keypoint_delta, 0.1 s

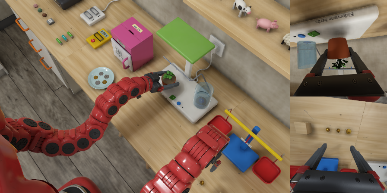R 178 1069 319, 0 100 1, -64 -1 77, 80. L 73 1066 695, 76 45 46, -52 0 86, 64. Camera 1152, -4 87 49, 100 4 0

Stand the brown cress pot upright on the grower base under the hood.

R500500500 L521506512504501493496501504
